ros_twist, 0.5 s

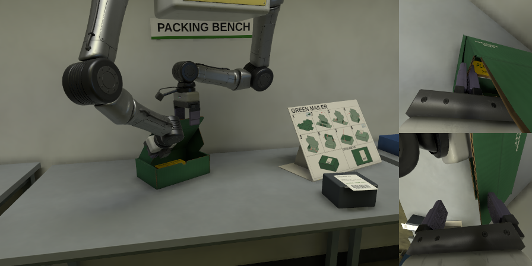R 151 29 1047, 0 0 -100, 98 19 0, 84. L 187 155 933, 77 17 -62, 25 -97 4, 2. Base. Camera -803 417 1245, 88 -40 -24, -42 -91 -3

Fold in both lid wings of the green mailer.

right_twist: {linear: {x: -0.003, y: 0.010, z: -0.006}, angular: {x: 0.00, y: 0.00, z: 0.00}}
right_gripper: {position: 0.084}
left_twist: {linear: {x: 0.000, y: 0.000, z: -0.001}, angular: {x: 0.00, y: 0.01, z: 0.00}}
left_gripper: {position: 0.016}
cmd_vel: {linear: {x: 0.000, y: 0.000}, angular: {z: 0.000}}
